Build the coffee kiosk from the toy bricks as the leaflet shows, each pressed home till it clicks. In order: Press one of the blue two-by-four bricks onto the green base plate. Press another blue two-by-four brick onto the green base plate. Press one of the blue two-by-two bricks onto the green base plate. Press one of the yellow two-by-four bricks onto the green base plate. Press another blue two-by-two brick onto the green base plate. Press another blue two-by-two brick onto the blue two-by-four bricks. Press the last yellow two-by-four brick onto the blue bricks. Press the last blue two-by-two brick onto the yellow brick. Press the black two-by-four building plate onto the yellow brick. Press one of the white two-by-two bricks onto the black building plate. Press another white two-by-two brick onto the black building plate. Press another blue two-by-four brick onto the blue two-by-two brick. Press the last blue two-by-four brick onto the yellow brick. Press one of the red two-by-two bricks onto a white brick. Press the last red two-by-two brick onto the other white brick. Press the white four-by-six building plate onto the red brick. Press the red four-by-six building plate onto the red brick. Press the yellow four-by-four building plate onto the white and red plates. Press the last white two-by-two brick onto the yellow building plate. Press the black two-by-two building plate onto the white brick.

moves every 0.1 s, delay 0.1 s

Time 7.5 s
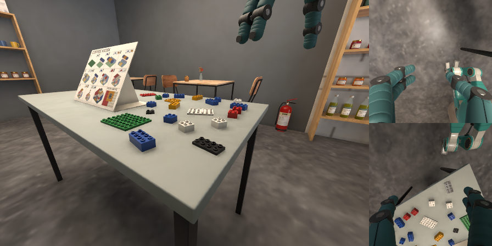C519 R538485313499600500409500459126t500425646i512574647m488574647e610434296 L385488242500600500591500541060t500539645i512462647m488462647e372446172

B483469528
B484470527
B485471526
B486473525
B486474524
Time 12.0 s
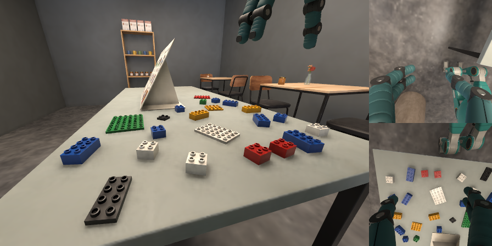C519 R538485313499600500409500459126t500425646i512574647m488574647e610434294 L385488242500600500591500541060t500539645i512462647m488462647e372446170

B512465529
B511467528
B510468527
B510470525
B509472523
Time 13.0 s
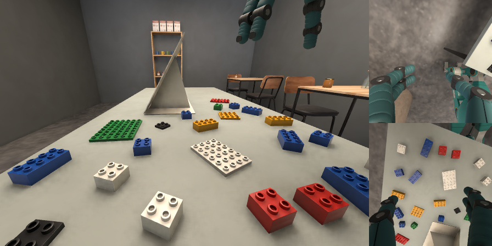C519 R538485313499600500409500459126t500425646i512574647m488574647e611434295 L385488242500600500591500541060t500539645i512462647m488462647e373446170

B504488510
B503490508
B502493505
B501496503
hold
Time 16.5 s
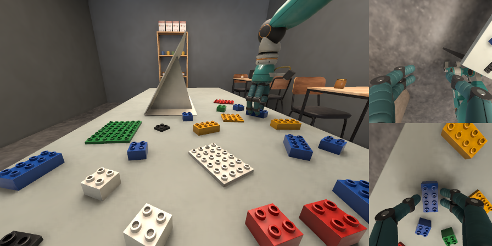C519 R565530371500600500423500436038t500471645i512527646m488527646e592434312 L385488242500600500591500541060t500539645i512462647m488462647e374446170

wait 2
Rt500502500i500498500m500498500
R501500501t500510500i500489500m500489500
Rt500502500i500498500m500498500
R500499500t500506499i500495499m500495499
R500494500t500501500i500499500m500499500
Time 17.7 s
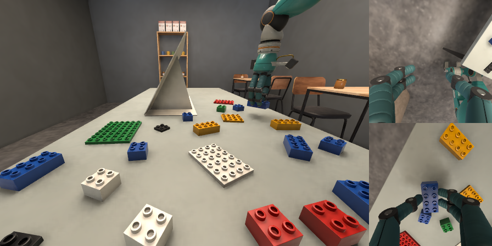C519 R565521371500600500424500435027t500477645i512521647m488521647e594432310 L385489242500600500591500541060t500539645i512462647m488462647e374446170

R501493500
hold
hold
B499501499
B495505495
B487513489
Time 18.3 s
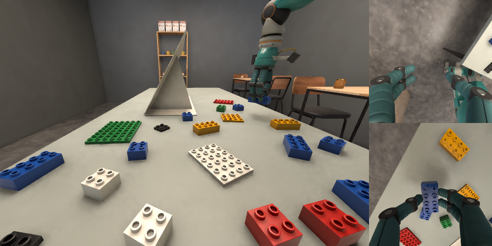C519 R565519371500600500424500436027t500477645i512521647m488521647e595431309 L385488242500600500591500541060t500539645i512462647m488462647e374446170

B481519484
B480519484
B485514488
hold
hold
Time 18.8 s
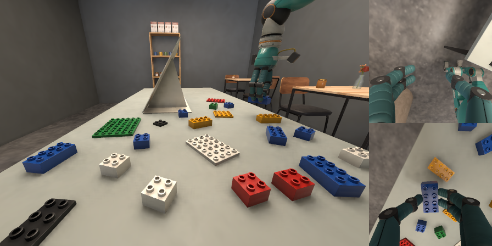C519 R565518371500600500424500436027t500477645i512521647m488521647e595431310 L385489242500600500591500541060t500539645i512462647m488462647e374446171

hold
hold
hold
hold
hold
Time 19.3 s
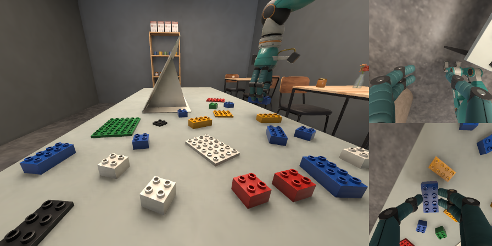C519 R565519371500600500424500436027t500477645i512521647m488521647e595431309 L385489242500600500591500541060t500539645i512462647m488462647e374446170

R500493500
R500485500
R500482500
R500484500
R500491500
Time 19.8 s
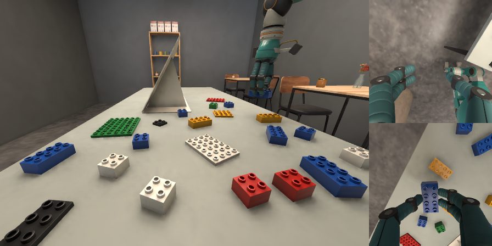C519 R565512371500600500424500436027t500477645i512521647m488521647e596430307 L385489242500600500591500541060t500539645i512462647m488462647e374446170

hold
hold
hold
B498505500
B494513500
B490521500
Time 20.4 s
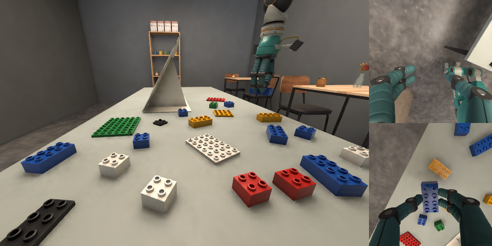C519 R565512371500600500424500436027t500477645i512521647m488521647e596430307 L385488242500600500591500541060t500539645i512462647m488462647e374446170

B489525501
B489523501
B492517500
B496508500
hold
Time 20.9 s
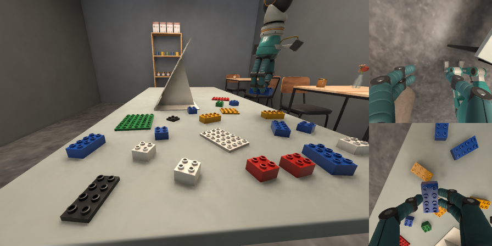C519 R565511371500600500424500436027t500477645i512521647m488521647e597430308 L385489242500600500591500541060t500539645i512462647m488462647e375446171

hold
hold
hold
hold
hold
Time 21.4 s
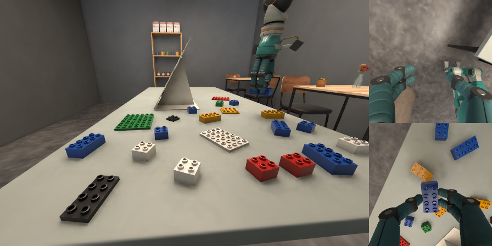C519 R565511371500600500424500436027t500477645i512521647m488521647e596430307 L385489242500600500591500541060t500539645i512462647m488462647e374446170

R500493500
R500485500
R500482500
R500484500
R500491500
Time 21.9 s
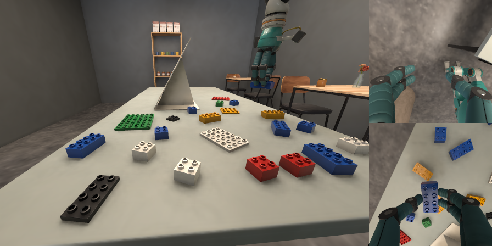C519 R565505371500600500424500436027t500477645i512521647m488521647e597429306 L385489242500600500591500541060t500539645i512462647m488462647e374446170

hold
hold
B500499501
B502495510
B505487524
B508479538
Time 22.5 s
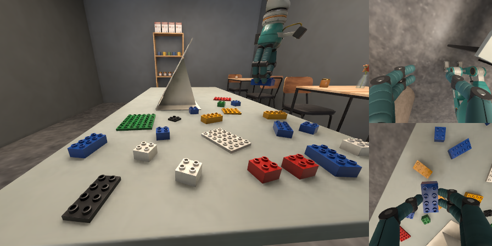C519 R565503371500600500424500436027t500477645i512521647m488521647e598429304 L385489242500600500591500541060t500539645i512462647m488462647e373446171

B510475546
B510476545
B507481536
B504490520
hold
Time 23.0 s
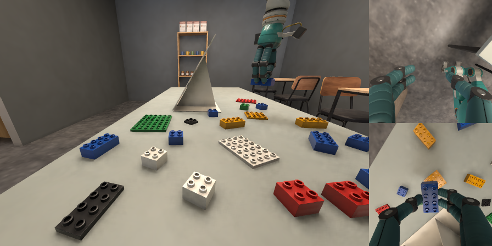C519 R565504371500600500424500435027t500477645i512521647m488521647e597429304 L385488242500600500591500541060t500539645i512462647m488462647e373446170

hold
hold
hold
hold
hold
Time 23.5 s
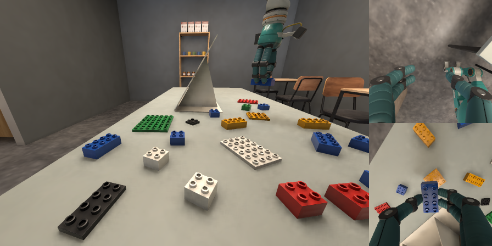C519 R565504371500600500424500436027t500477645i512521647m488521647e597429305 L385488242500600500591500541060t500539645i512462647m488462647e374446170

hold
R499503493
R498507484
R497511473
R497515464
R494517458
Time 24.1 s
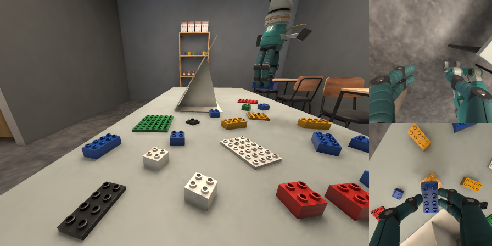C519 R564507364500600500424500436027t500477645i512521647m488521647e604432302 L385489242500600500591500541060t500539645i512462647m488462647e374446170

R493519456e538564490
R494519458e527559490
R497517461499500500500
R496513470
R497510481
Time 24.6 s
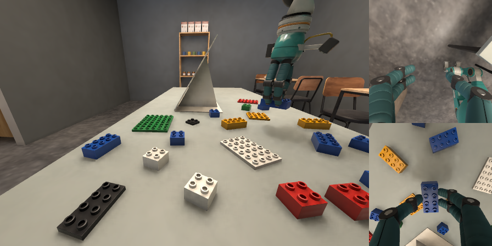C519 R561516341500600501423500436027t500477645i512521647m488521647e621460296 L385489242500600500591500541060t500539645i512462647m488462647e374446170

R499506490
R500503496
hold
hold
hold
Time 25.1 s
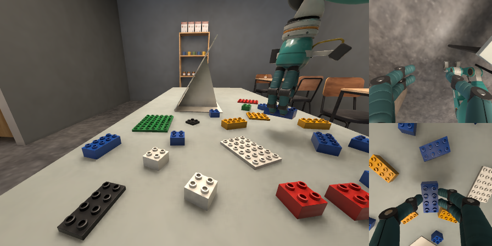C519 R561520336500600500423500436027t500477645i512521647m488521647e623464294 L385489242500600500591500541060t500539645i512462647m488462647e374446170

B502503507
B505508523
B508514539
R498499500 B510517549
B510516548
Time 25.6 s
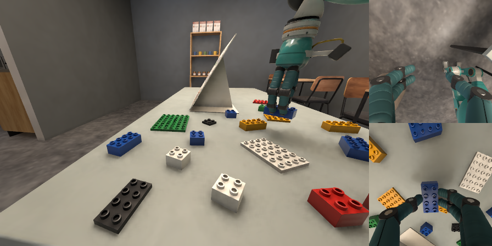C519 R561520336500600500424500436027t500477645i512521647m488521647e625464292 L385488242500600500591500541060t500539645i512462647m488462647e374446172

B508512536
B504506517
hold
hold
hold
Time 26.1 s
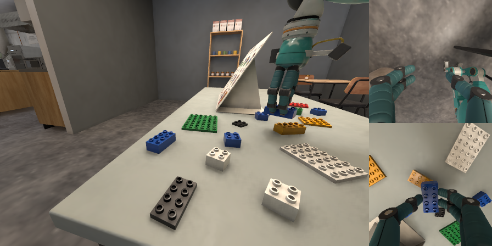C519 R561519336500600500423500436027t500477645i512521647m488521647e622464294 L385489242500600500591500541060t500539645i512462647m488462647e374446170

hold
hold
hold
R493500501500505500500
R485501502500510500500
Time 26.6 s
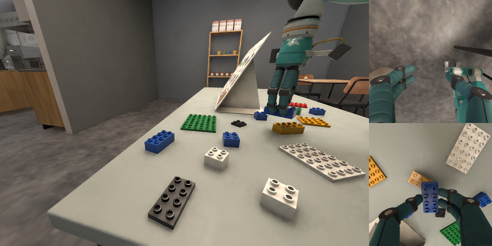C519 R560520336500600500423500436027t500477645i512521647m488521647e622464294 L385488242500600500591500541060t500539645i512462647m488462647e374446170

R478501502500514500500
R475501502500517500500
R473501504500521500500e455423512
R465502505500525500500e444436515
R457504505500528501500
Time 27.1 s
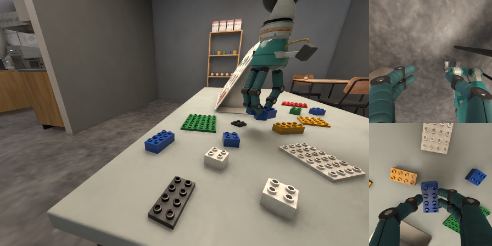C519 R547520338501600500407501465027t500477645i512521647m488521647e608435301 L385488242500600500591500541060t500539645i512462647m488462647e374446170

R453503506501531501500e447478519
R452503506500531501500e455494519
R457505504500526501500e465504518
R466506503500520501500e475508515
R476506503500511501500e485509511
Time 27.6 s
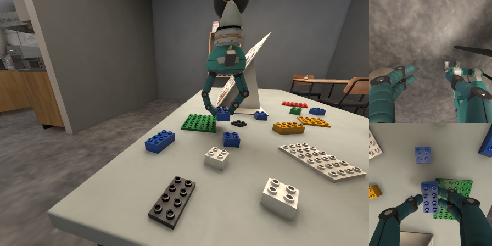C519 R522522340501600500401501517027t500477645i512521647m488521647e580424311 L385489242500600500591500541060t500539645i512462647m488462647e374446170

R485506502e492510508
R492504501e497506504
hold
R500500500
hold
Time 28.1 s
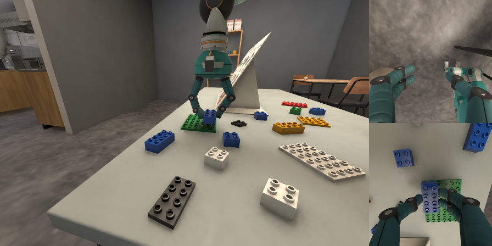C519 R516524341500600500403500523027t500477645i512521647m488521647e575428315 L385488242500600500591500541060t500539645i512462647m488462647e374446170

hold
hold
R502502501501500501500t500516495i500487496m500487496
R503504502501500502500t500525489i500480492m500480492e508508502
R502507501t500526488i500478491m500478491e507509503
R501509499t500526488e502509504
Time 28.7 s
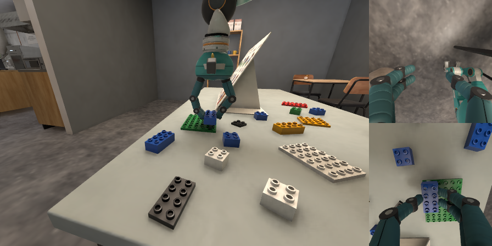C519 R517525342499600501403499523026t500478645i512521646m488521646e577429315 L385488242500600500591500541060t500539645i512462647m488462647e374446170

R499507500e500506503
R499503502e501505502
R501501501e503506502
R502501500e505505501
R501502499
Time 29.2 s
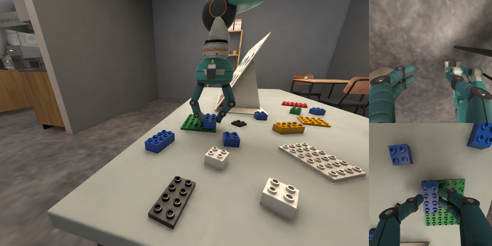C519 R517528342498600501403498523025t500478645i512521646m488521646e578432317 L385488242500600500591500541060t500539645i512462647m488462647e374446170

R500504499
R500507499
R500510499
R500512499
R501513499e499508504
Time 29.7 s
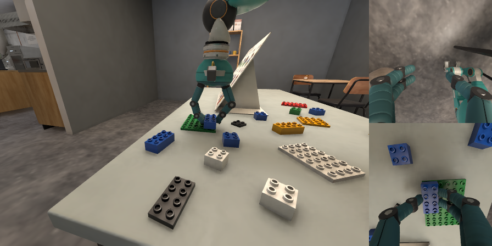C519 R517529342498600501403498523025t500478644i512520646m488520646e578433317 L385488242500600500591500541060t500539645i512462647m488462647e374446170

R501512500e501510504
R501512499e500510504
R501512499e498506503
hold
hold
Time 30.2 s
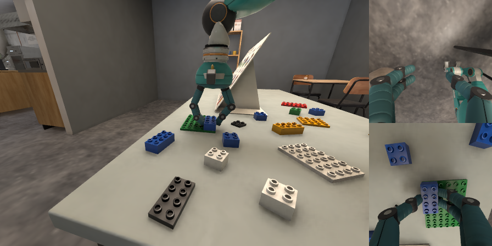C519 R517530342498600502403498523025t500478644i512520645m488520645e579436318 L385489242500600500591500541060t500539645i512462647m488462647e374446170

R501509499t500521492i500485495m500485495
R501506499t500507498i500495499m500495499
R501503499t500499500i500501500m500501500
R501500499t500498500i500502500m500502500
R501499500t500497500i500503500m500503500
R500497500t500496500i500503500m500503500
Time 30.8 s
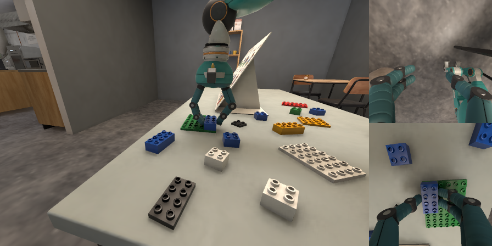C519 R517529342498600501403498523029t500475644i512522646m488522646e579435318 L385489242500600500591500541060t500539645i512462647m488462647e374446170

R500490500t500487501i500513501m500514501
R501484498t500487501i500515501m500515501
R505478490500501500500
R510474480500503499500
R516476468500504499500
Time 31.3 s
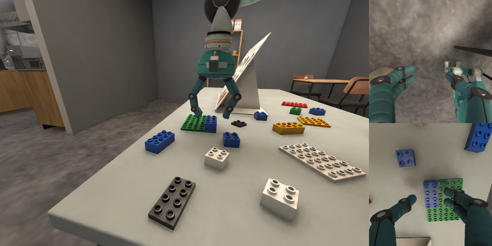C519 R519523340498600501403498524056t500462645i512536647m488536647e583433315 L385489242500600500591500541060t500539645i512462647m488462647e374446170

R519480460499504499500
R519484461499504499500
R517487467499504499500
R512491476499503499500
R507494484
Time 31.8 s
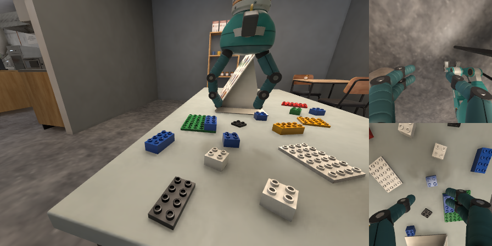C519 R528512321500600501405499531060t500461645i512538647m488538647e598433307 L385489242500600500591500541060t500539645i512462647m488462647e374446170

R504497492499501500500
hold
hold
hold
hold
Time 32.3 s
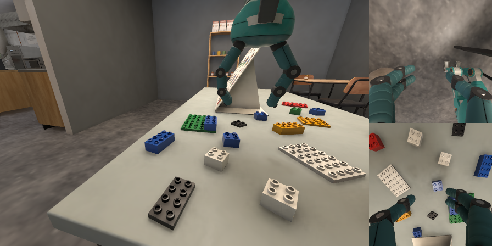C519 R530510317500600500405500533060t500461645i512538647m488538647e602434305 L385489242500600500591500541060t500539645i512462647m488462647e374446170

R500500501
R502499502501501500500
R504499504501503500500
R505498505501504501500
R506498507501504501500
R507498508501505501500
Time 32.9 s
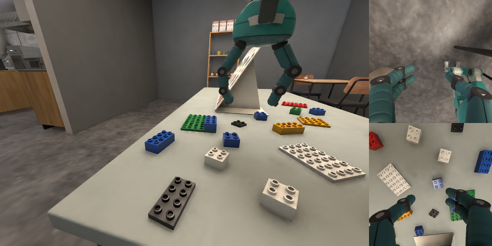C519 R531510318499600501407499536060t500461645i512538647m488538647e604435305 L385489242500600500591500541060t500539645i512462647m488462647e374446170

R508497509501507501500
R508497509502507501500e509503494
R509497510502508502500e510505493
R509497510501508503500e513508492
R510499510500509503500
